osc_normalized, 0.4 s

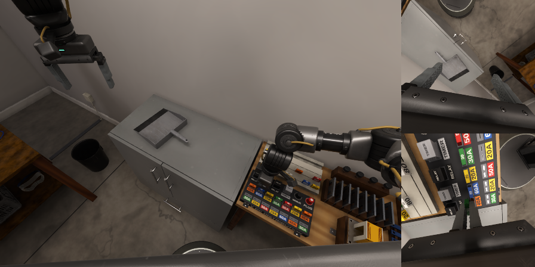R 408 -277 92, 0 0 -100, -84 55 0, 8. L 552 288 508, 0 0 -100, 0 100 0, 110. Base. Camera 125 -4 806, 62 -3 -79, -5 -100 0

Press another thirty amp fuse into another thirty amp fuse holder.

[-0.167, 0.231, -0.152, 0.000, 0.000, 0.000, 1.00, 0.000, 0.000, 0.000, 0.000, 0.000, 0.000, -1.00, 0.000, 0.000, 0.000]
